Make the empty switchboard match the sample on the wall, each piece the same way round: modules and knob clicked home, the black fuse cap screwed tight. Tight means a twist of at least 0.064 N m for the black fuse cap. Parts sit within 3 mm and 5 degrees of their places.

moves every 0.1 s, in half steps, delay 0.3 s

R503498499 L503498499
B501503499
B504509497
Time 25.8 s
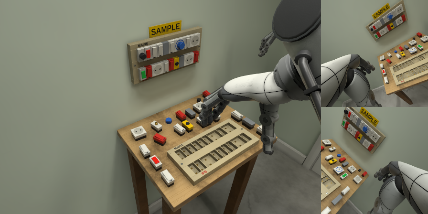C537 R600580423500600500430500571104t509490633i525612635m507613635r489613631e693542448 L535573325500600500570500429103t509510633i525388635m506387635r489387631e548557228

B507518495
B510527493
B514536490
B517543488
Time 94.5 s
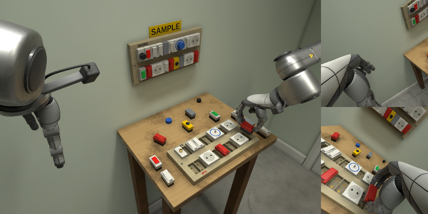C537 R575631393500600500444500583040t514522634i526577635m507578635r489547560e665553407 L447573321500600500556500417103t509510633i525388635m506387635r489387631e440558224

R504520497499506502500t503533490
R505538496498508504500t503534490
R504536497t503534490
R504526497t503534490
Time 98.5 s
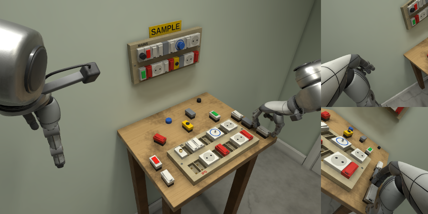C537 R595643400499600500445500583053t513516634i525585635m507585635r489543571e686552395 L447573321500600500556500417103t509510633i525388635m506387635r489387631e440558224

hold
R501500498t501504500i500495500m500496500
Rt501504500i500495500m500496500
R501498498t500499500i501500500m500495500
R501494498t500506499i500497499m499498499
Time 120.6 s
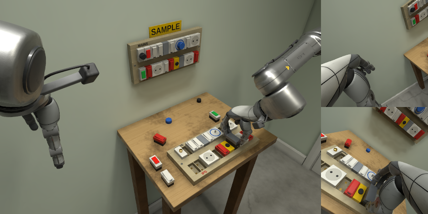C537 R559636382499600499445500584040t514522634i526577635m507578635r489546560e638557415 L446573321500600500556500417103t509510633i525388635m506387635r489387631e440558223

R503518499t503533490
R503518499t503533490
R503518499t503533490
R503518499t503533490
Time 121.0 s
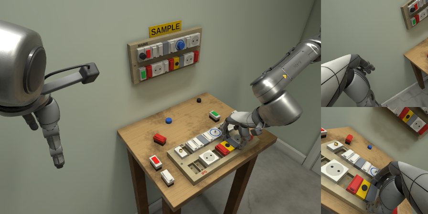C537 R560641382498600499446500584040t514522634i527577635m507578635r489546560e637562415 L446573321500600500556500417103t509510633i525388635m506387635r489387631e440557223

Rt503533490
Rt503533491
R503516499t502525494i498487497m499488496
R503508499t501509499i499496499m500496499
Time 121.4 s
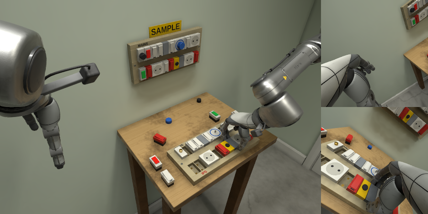C537 R560642382498600500446499584040t514522634i526577635m507578635r489546560e637562415 L447573321500600500556500417103t509510633i525388635m506387635r489387631e440558224

R504502500t500499500i500501500m500501500
R504500500
R503496499i500501500m500501500
R504480500t500500499i500501500m500502500
R507462508t500498500i500503500m500503500
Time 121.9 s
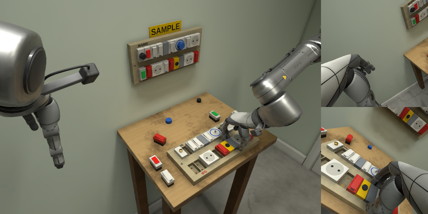C537 R560641383498600499446500584043t513520634i526579635m507578635r489546560e637562415 L446573321500600500556500417103t509510633i525388635m506387635r489387631e440558224

R516456538t499495500i500506500m500506500r500499503
R529464568t499493500i500508500m500508500r500498506
R536478585500500500500t499496500r500498508
R539490589i499503500r500499506
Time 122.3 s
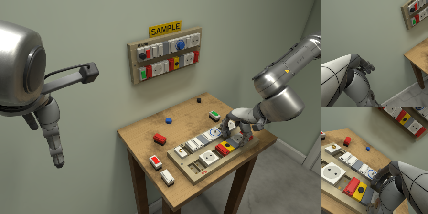C537 R560636384498600499445500584047t513518634i526581636m507581635r489546560e639559415 L446573321500600500556500417103t509510633i525388635m506387635r489387631e440558224

R538498591501500498500r500499505e569480473
R536502590
R534506589r500500502
R534514584
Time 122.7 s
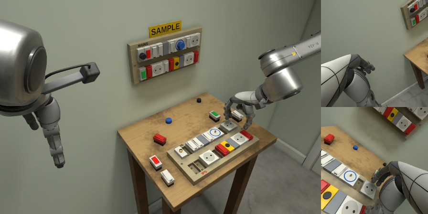C537 R568632403499600499445500584059t512513634i526588636m507588635r489544569e658552410 L447573321500600500556500417103t509510633i525388635m506387635r489387631e440558223

R528518565502500501500
R520516543
R509508521
R504502505
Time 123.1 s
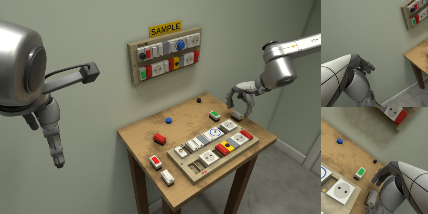C537 R575635422500600499445501584059t512513634i525588636m507589635r489543571e669550405 L447573321500600500556500417103t509510633i525388635m506387635r489387631e440558224

hold
hold
hold
hold
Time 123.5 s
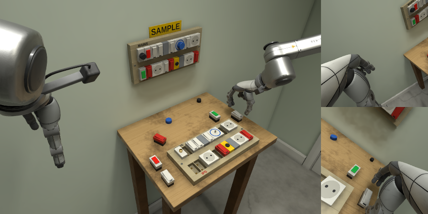C537 R576637426500600500445500584059t512513634i525588636m507589635r489544571e671551404 L447573321500600500556500417103t509510633i525388635m506387635r489387631e440558224

R499498497
hold
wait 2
R501522498t501504500i500497500m500497500
R501542498t501505500i500495500m500495500
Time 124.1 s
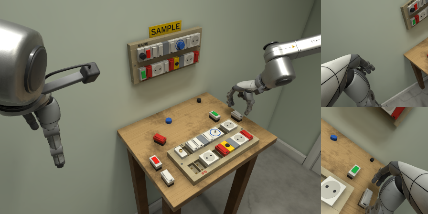C537 R576637426500600500445500584059t512513634i525588636m507589635r489544571e671551404 L447573321500600500556500417103t509510633i525388635m506387635r489387631e440558224

R501536498t501505500i500495500
R501518498t501504500i500495500m500495500
Rt501504500i500495500m500495500
Ri500495500m500495500
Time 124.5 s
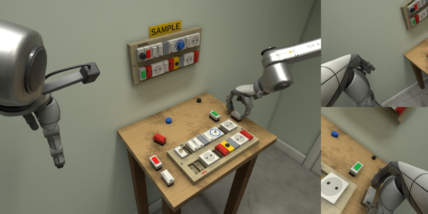C537 R576642426500600500445500584052t513517634i525584636m507585635r489544571e670553405 L447573321500600500556500417103t509510633i525388635m506387635r489387631e440558224

Rt500503500i500495500m500495500
R502498501t500501500i500499500m499500500
R502496501t501513498i499494498m500495498r500500498
R501488498t502526494i499489497m500490496r500500497
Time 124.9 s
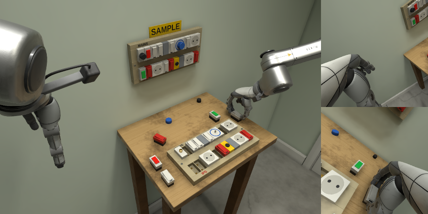C537 R576644426500600500445500584044t513519634i525579636m507580635r489544571e669555405 L447573321500600500556500417103t509510633i525388635m506387635r489387631e440558224

R500468496t503533491i499484496m500485495r500500497
R494450490t503532491r500500497
R478438473500498500500t503532491i498483496m499484495r500500497e488470501
R463438455t503532491r500500497e470472509
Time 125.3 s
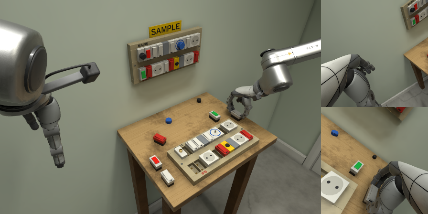C537 R576642426500600500445500584041t514521634i526578635m507579635r489544569e669554405 L447573321500600500556500417103t509510633i525388635m506387635r489387631e440558224

R450452441t503532490r500500497e449484518
R443472433t503533490r500501497e434496526
R440496429t503533490r500501497e422508531
R444514431t503532490e413518531
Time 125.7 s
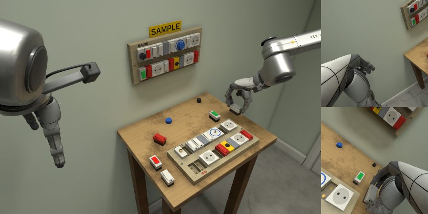C537 R570629419500600500445499583040t514522634i526577635m507578635r489544565e667548405 L447573321500600500556500417103t509510633i525388635m506387635r489387631e440558224

R454518446t503532490r500501498e426518524
R470514463t503532490
R487506482t503532490r500501499
R499500493t503532490r500501499
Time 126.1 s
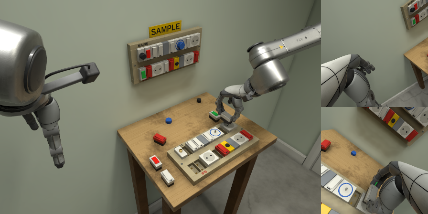C537 R557630404500600500445500583040t514522634i526578635m507578635r489545562e651549411 L446573321500600500556500417103t509510633i525388635m506387635r489387631e440558224

Rt503532490
Rt503532490
Rt503532490
Rt503532490
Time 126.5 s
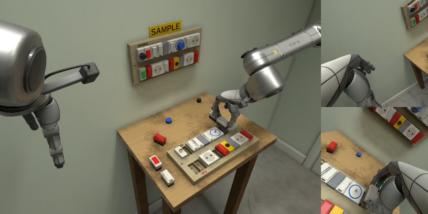C537 R554631401500600500445500583040t514522634i526578635m507578635r489546560e644551413 L447573321500600500556500417103t509510633i525388635m506387635r489387631e440558224

Rt503532490
Rt503532490
Rt503532490
R502500501t502532490
Rt502532490
R503498499t502532490
R504510497t502532490
R504532497499502502500t502532490
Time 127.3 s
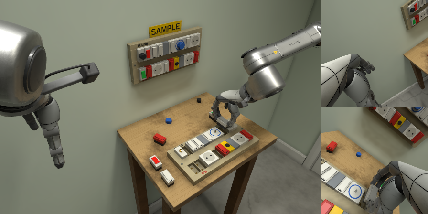C537 R554631401500600500445500583040t514522634i526578635m507578635r489546560e644551413 L447573321500600500556500417103t509510633i525388635m506387635r489387631e440558224

R504540497t502532490
R503532499t502532490
R503524499t502532490
R503522499t502532490m499485495
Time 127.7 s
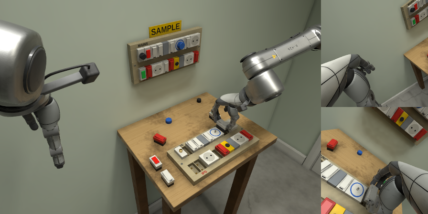C537 R554637401499600499445500584040t514522634i526578635m507578635r489546560e644555413 L447573321500600500556500417103t509510633i525388635m506387635r489387631e440558224

R503524499t502533490
R503524499t502533491m499486496
R503524499t502533490
Rt503532491m499485496
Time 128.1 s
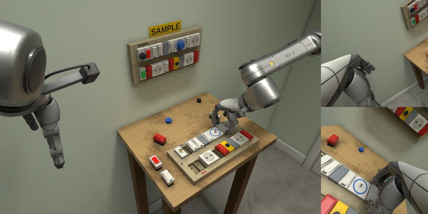C537 R554640401499600500445500584040t514521634i526577635m507578634r489546560e643557414 L447573321500600500556500417103t509510633i525388635m506387635r489387631e440558224

Rt503532490
Rt503532491
Rt503532491
R504512500t501517497i499492499m500492498
R504504500t500501500i500500501m500500501
R504498500t500499500i500501500m500501500
hold
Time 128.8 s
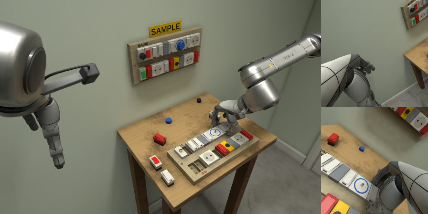C537 R554642401499600500445500584040t514521633i525577635m507578635r489546560e643559414 L447573321500600500556500417103t509510633i525388635m506387635r489387631e440558224

R504490502i500501500m500501500
R502470508500502500500t500500499i500501500m500501500
R500458530t499496500i500505500m500505500r500500501
R497458560t499493500i500508500m500508500r500498505
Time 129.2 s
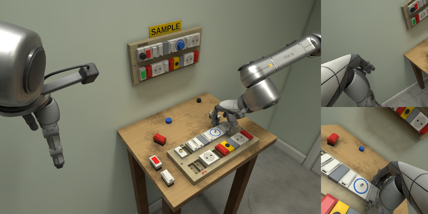C537 R554641401499600499445500584044t513519634i526579635m507579635r489546560e643558414 L446573321500600500556500417103t509510633i525388635m506387635r489387631e440558224

R497472582t499495501i500507500r500499506
R496496591m500504500r500499506
R498514580502502501500r500499506e500502500
R498518558t500501500i500501500e492508502
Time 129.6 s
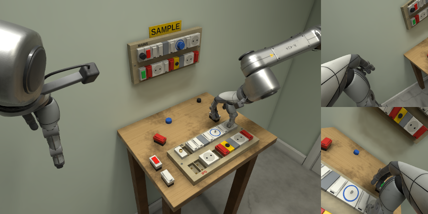C537 R554634410500600500446500584056t513514634i526585635m507586635r489545563e648553412 L446573321500600500556500417103t509510633i525388635m506387635r489387631e440558224

R498512533502500501500r500499503
R502506513
hold
hold
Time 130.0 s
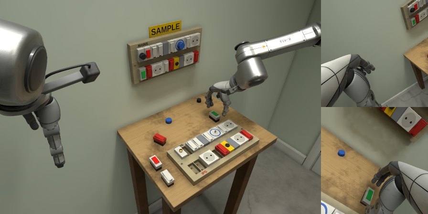C537 R553636425500600500447500585059t512513634i526588635m507588635r489544570e648553412 L447573321500600500556500417103t509510633i525388635m506387635r489387631e440557223

hold
R501522498t501504500i500496500m500497500
R501542498t501505500i500495500m500495500
R501536498500498500500t501505500i500495500
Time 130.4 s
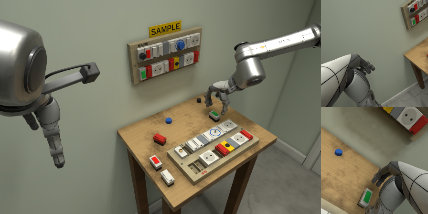C537 R553637426500600500447500585058t512513634i526588635m507588635r489543571e648554412 L447573321500600500556500417103t509510633i525388635m506387635r489387631e440557223

R503518499t501504500i500495500m500495500
Rt501504500i500495500m500495500
Rt501504500i500495500m500495500
R501498498t500499500i500495500m500495500
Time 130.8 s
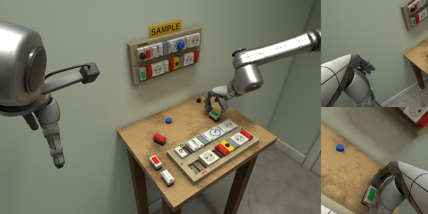C537 R553643426500600500446500584049t513518634i526583635m507583635r489543571e647558413 L446573321500600500556500417103t509510633i525388635m506387635r489387631e440557223

Rt500506499i500497499m500498499
R501496498t502520496i499493498m500493498r500501498
R501488498t503533491i498488497m499489496r500500497
R500466496t503533491i498485497m499486496r500500497
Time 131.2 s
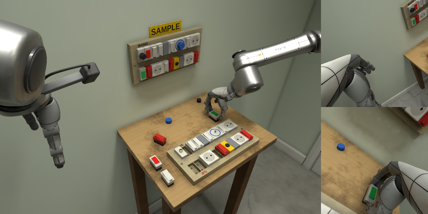C537 R553644426500600500446500584044t513519634i526579636m507579635r489543571e647558413 L447573321500600500556500417103t509510633i525388635m506387635r489387631e440557223

R496444486t503532491i498483496m499484495r500500497
R485434460t503532491r500500497
R473438431t503532491r500500497
R463456412t503532490r500501497
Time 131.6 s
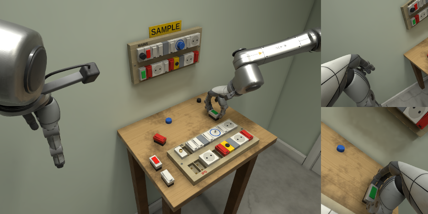C537 R552641426500600500446500584040t514522634i525579635m507579635r489544568e647556413 L447573321500600500556500417103t509510633i525388635m506387635r489387631e440557223

R458474405t503532490r500501497
R457488402t503532490r500501497e415494506
R458496400t502532490
R459498399500498500500t502532490r500501498
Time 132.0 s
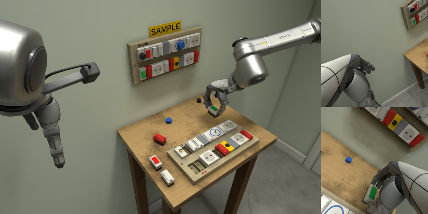C537 R547628413500600500446499584040t514522634i525578635m506578635r489544564e642551413 L447573321500600500556500417103t509510633i525388635m506387635r489387631e440557223

R459498399t502532490
R458500400t502532490r500501499
R458502400498498499500t502532490i499483496
R460508401t502532490
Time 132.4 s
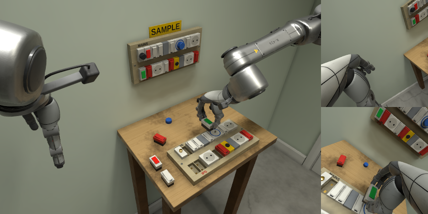C537 R537627392499600500446499584040t514522634i525578635m506579635r489545561e623550414 L446573321500600500556500417103t509510633i525388635m506387635r489387631e440558224

R463516405t502532490
R470518425t502532490
R481514451t502532490
R493508476500498500500t502532490
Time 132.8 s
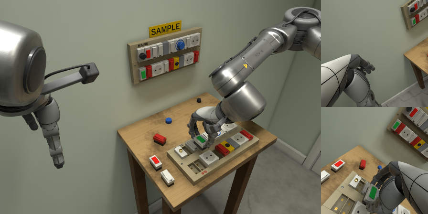C537 R528628370500600500445500583040t514522634i526578635m507579635r489546560e599553410 L446573321500600500556500417103t509510633i525388635m506387635r489387631e440557224

Rt502532490
Rt502532490
Rt502532490
R503502499t501532490
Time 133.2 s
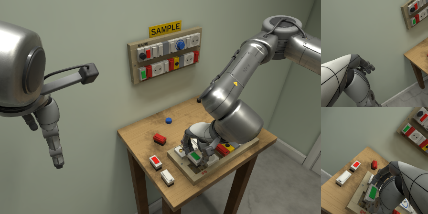C537 R523631358500600500444500583040t514522634i526578635m507579635r489546560e585556405 L446573321500600500556500417103t509510633i525388635m506387635r489387631e440558224

R504520500499502502500t501532490
R507540499499504502500t501532490
R505538498499502502500t501532490
R503526499t501532490
